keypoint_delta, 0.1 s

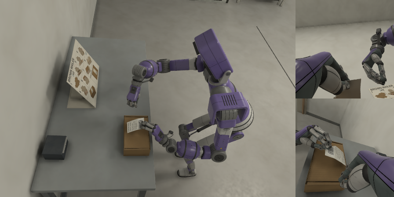R 41 1109 854, 11 99 -1, -41 3 -91, 0, tips 14 44 124, 22 50 125, 3 49 125, -13 51 122. L 95 1123 731, -89 6 45, 12 99 12, 0, tips 15 -43 123, 20 -51 125, 5 -52 125, -12 -44 119. Base. Camera 2054, 8 77 63, 99 -11 0

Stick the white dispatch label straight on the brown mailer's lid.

R497507457500500500500500500t501501499i499498499m501500500r500501500 L501512500502509501501509500t509465479i498527484m500513492r500499501
